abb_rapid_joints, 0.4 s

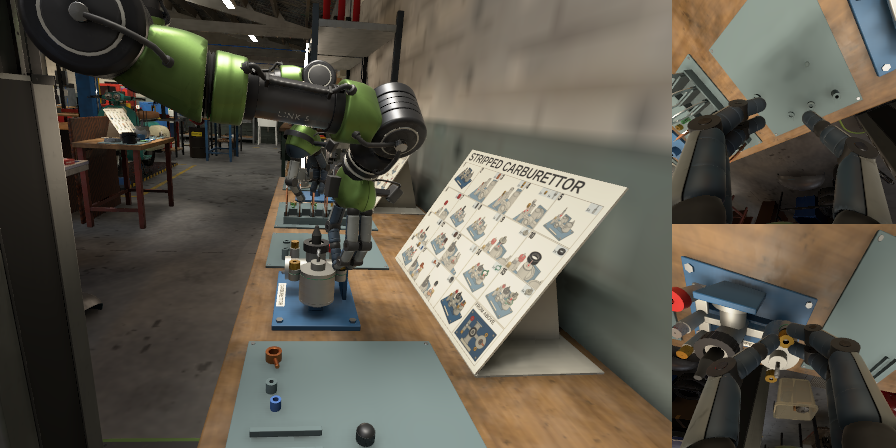R joints -14 9 74 41 -95 83, 448 -54 99, -11 -1 -99, 39 -92 -3, 7, tips 0 -13 145, 12 11 146, -12 11 146. L joints 5 -9 104 20 -113 51, 396 239 145, 15 18 -97, -62 -75 -23, 40, tips 0 29 146, 12 -28 146, -12 -28 146. Torso joints 826. Base. Camera 388 -641 331, 8 96 -28, 100 -7 6
T_ROB_R: MoveAbsJ [-13.9,9.0,74.2,40.6,-95.3,82.5], vmax, fine, tool0;
T_ROB_R: g_MoveTo 6.9;
T_ROB_R: Set_thumb [0.0,-12.9,144.9];
T_ROB_R: Set_index [11.5,11.3,146.0];
T_ROB_R: Set_middle [-11.5,10.9,145.9];
T_ROB_L: MoveAbsJ [5.2,-8.5,103.9,20.2,-113.1,50.6], vmax, fine, tool0;
T_ROB_L: g_MoveTo 39.9;
T_ROB_L: Set_thumb [0.0,29.2,145.7];
T_ROB_L: Set_index [11.5,-27.7,146.5];
T_ROB_L: Set_middle [-11.5,-28.0,146.5];
Set_torso [825.6];
Set_base [0.0,0.0,0.0];

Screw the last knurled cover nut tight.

T_ROB_R: MoveAbsJ [-15.8,0.3,85.7,33.5,-66.8,124.4], vmax, fine, tool0;
T_ROB_R: g_MoveTo 0.0;
T_ROB_R: Set_thumb [0.0,0.4,139.7];
T_ROB_R: Set_index [11.5,2.7,142.9];
T_ROB_R: Set_middle [-11.5,2.9,142.6];
T_ROB_L: MoveAbsJ [5.1,-8.4,103.8,20.2,-113.1,50.6], vmax, fine, tool0;
T_ROB_L: g_MoveTo 40.2;
T_ROB_L: Set_thumb [0.0,29.5,145.8];
T_ROB_L: Set_index [11.5,-27.3,146.3];
T_ROB_L: Set_middle [-11.5,-28.2,146.5];
Set_base [0.0,-0.1,0.0];
